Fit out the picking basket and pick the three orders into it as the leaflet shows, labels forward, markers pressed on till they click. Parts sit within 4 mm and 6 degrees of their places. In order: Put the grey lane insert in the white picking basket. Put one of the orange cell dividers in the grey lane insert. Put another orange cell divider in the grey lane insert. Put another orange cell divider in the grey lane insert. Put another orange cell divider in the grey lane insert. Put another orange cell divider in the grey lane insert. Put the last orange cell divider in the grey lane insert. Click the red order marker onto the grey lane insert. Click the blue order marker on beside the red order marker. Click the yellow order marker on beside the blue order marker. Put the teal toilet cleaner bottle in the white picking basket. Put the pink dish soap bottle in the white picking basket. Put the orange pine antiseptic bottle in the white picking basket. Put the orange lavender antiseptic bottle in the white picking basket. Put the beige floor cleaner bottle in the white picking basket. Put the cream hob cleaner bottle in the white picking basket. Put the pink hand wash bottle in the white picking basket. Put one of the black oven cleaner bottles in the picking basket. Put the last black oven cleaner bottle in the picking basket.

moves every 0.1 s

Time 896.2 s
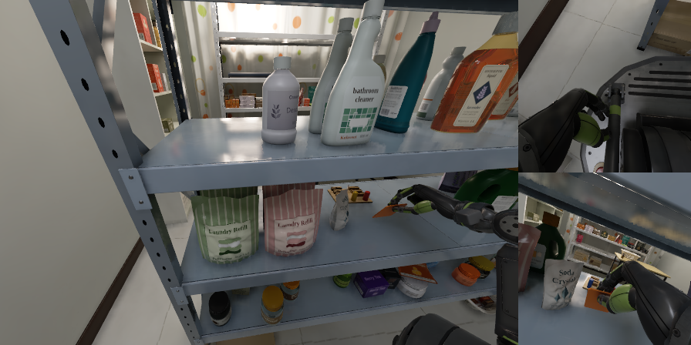C529 R607586350465579550501447585000t514540624i524552625m506554625r490543556l478541551e605614261 L458741213557582497573448457017t515470624i523438625m506437625r490459566l479461560e463627163 E471529

R505501448t504520492i497491496l500501500
R504501449499499501500
R503500449499498501500
R494495456498494500500
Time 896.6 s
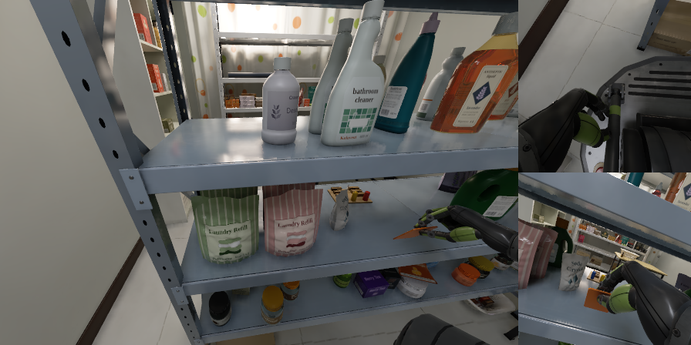C529 R609585327464580549500448585000t515540624i524552625m506554625r490543556l478542551e601618247 L458742213557582497573448457017t515470624i523438625m506437625r490459566l479461560e463627164 E471529

R478487467497487500500
R467482476497482499500
R464480479496481499500
R465479479496481499500
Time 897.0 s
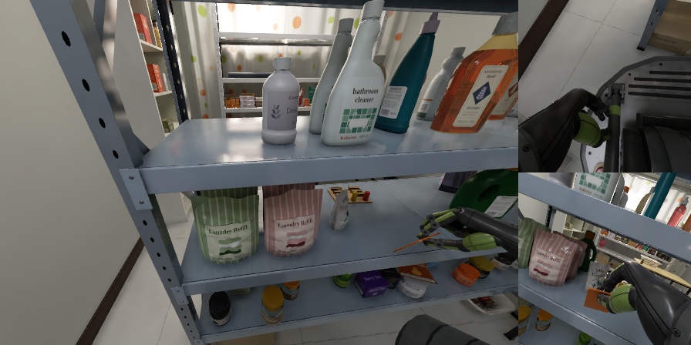C529 R595578315456583535478452585000t515540624i524552625m506554625r490543556l478542551e604614244 L458741213557582497573448457017t515470624i523438625m506437625r490459566l479461560e463627164 E471529

R465479478497481500500
R468482481497483500500
R475486485497487500500
R483491491498491500500
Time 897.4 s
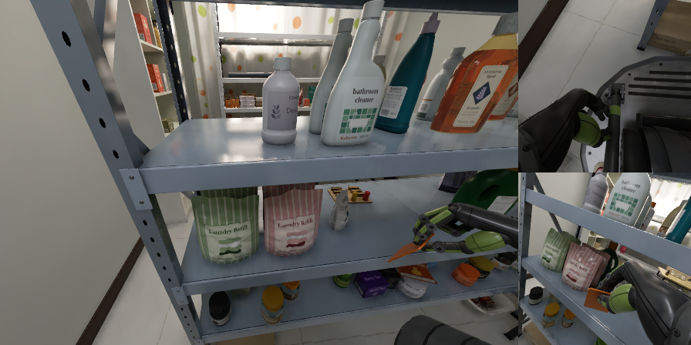C529 R583571307451584522459456580000t515540624i524552625m506554625r490543556l478542551e610609247 L458742213557582497573448457017t515470624i523438625m506437625r490459566l479461560e463627164 E471529

R492495497
hold
hold
R499500500
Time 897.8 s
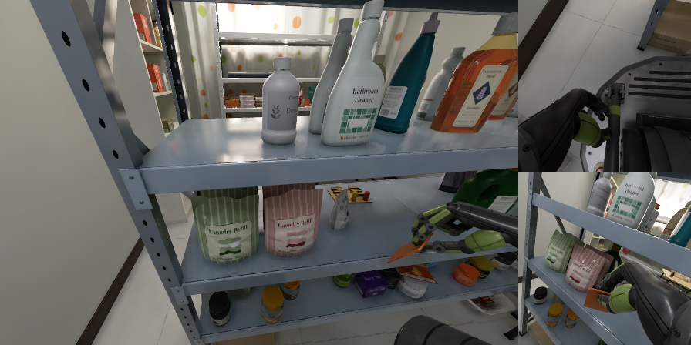C529 R582570306450584520458456579000t515540624i524552625m506554625r490543556l478542551e610608248 L458741213557582497573448457017t515470624i523438625m506437625r490459566l479461560e463627164 E471529

B500499500
B498496499
R499499501 B496492498
B494488497
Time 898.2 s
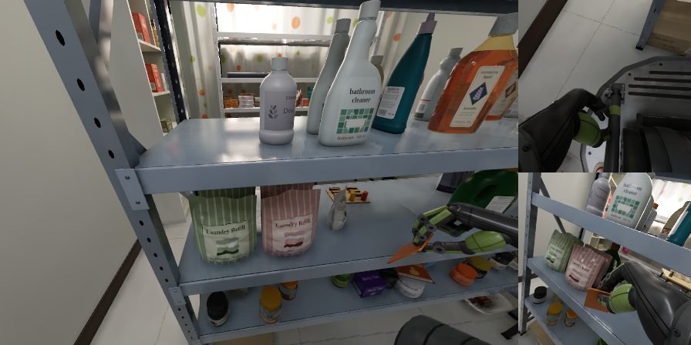C529 R583570306450584520458456579000t515540624i524552625m506554625r490543556l478542551e610608248 L459742213557582497573447457017t515470624i523438625m506437625r490459566l479461560e463627164 E471529

B493483496
B491478495
B489475494
B487471493
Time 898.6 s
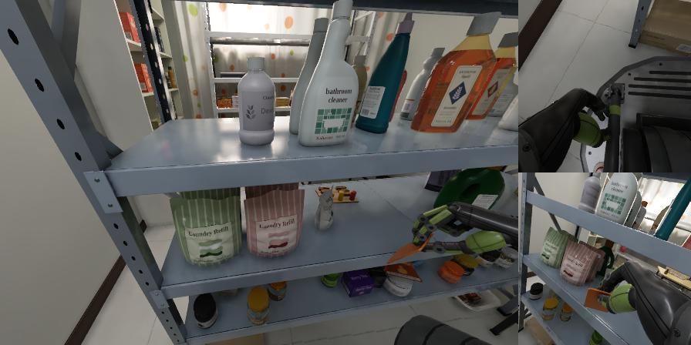C529 R583570306450584520458456579000t515540624i524552625m506554625r490543556l478542551e609608248 L459742213557582497573447457017t515470624i523438625m506437625r490459566l479461560e461627163 E471529

B485467492
B483464491
B481461490
B480457489
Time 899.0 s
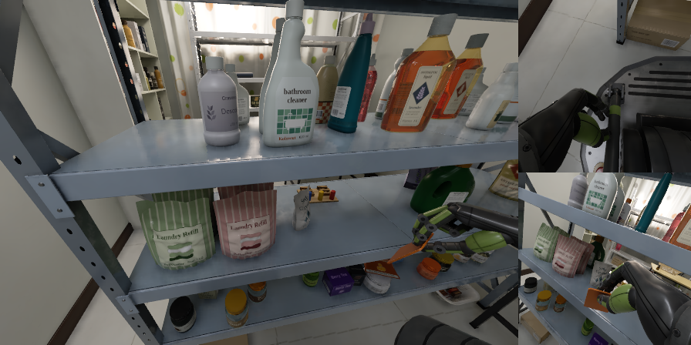C529 R583570306450584520458456579000t515540624i524552625m506554625r490543556l478542551e608608248 L459742213557582497573448457017t515470624i523438625m506437625r490459566l479461560e461627163 E471529

B479453488
B477450488
B476448487
B475446487
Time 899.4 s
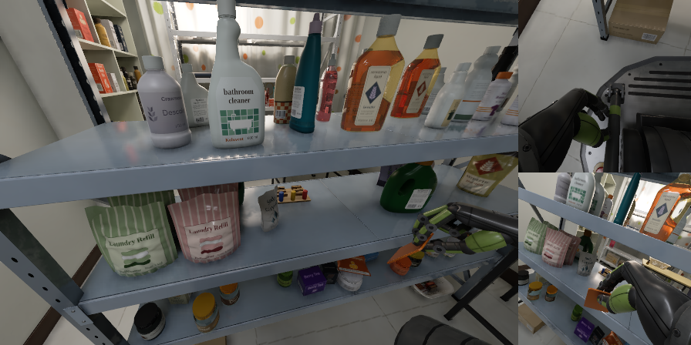C529 R583571306450584520458456579000t515540624i524552625m506554625r490543556l478542551e607608248 L458741213557582497573448457017t515470624i523438625m506437625r490459566l479461560e460627163 E471529

B474443486
B472440485
B471438485
B471438485
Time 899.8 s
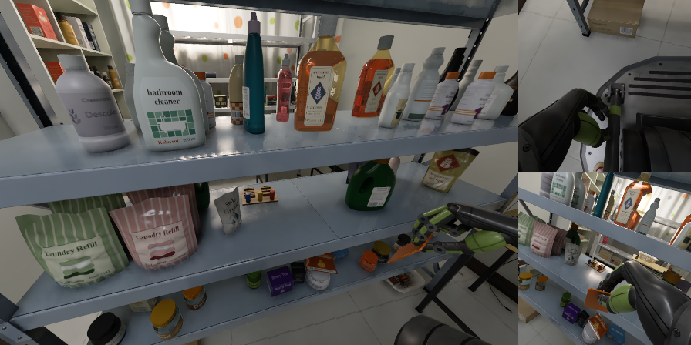C529 R582571306450584520458456579000t515540624i524552625m506554625r490543556l478542551e606608248 L458741213557582497573448457017t515470624i523438625m506437625r490459566l479461560e459627163 E471529

B471436484
B470434483
B469434484
B469433484
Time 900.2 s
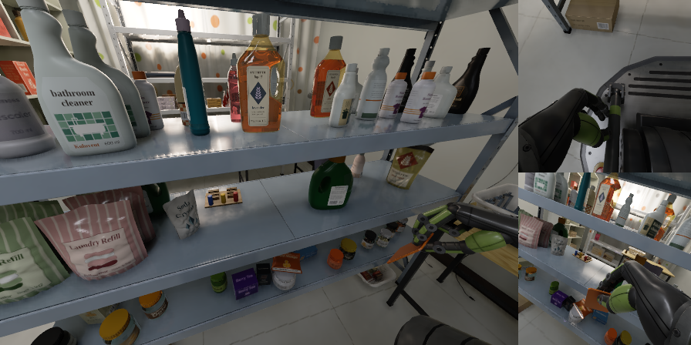C529 R583571306450584520458456579000t515540624i524552625m506554625r490543556l478542551e606608248 L458741213557582497573448457017t515470624i523438625m506437625r490459566l479461560e459627163 E471529

B469434484
Rt505521492i497490496 B469433483
B469433483
B469434483
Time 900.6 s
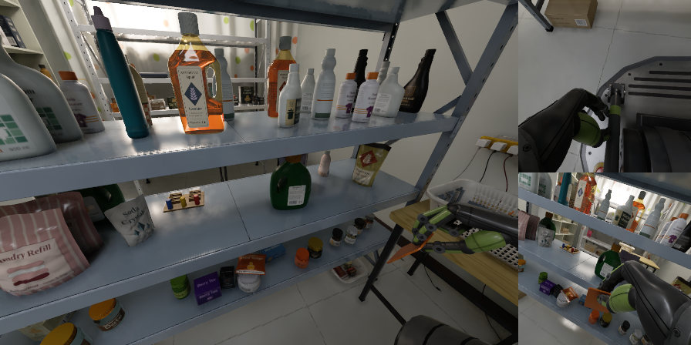C529 R582571306450584520458456579000t515540624i523552626m506554625r490543556l478542551e606608248 L458741213557582497573448457017t515470624i523438625m506437625r490459566l479461560e459627163 E471529

B470435484
B470435484
B471436485
B471438485
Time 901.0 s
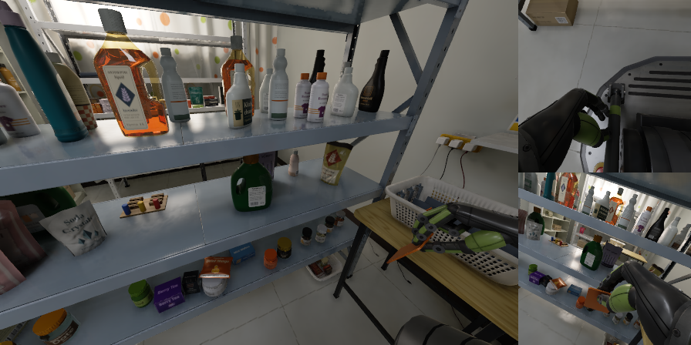C529 R582571306450584520458456579000t515540625i523552626m506554625r490543556l478542551e606608248 L458741213557582497573448457017t515470624i523438625m506437625r490459566l479461560e459627163 E471529

B472441485
B474443486
B475445486
B475446487
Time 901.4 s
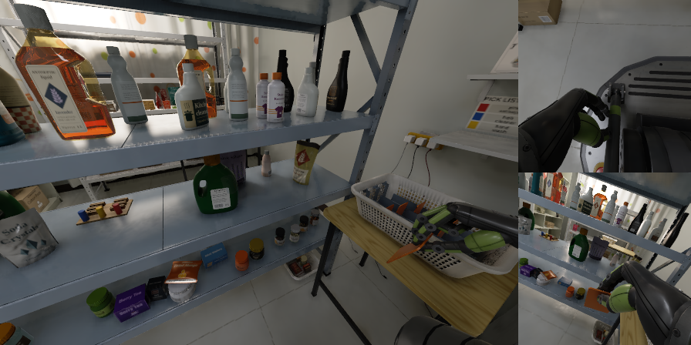C529 R582570306450584520458456579000t515540625i523552626m506554625r490543556l478542551e607608248 L458742213557582497573448457017t515470624i523438625m506437625r490459566l479461560e460627163 E471529

B477450488
B479453488
B480456489
B481459490
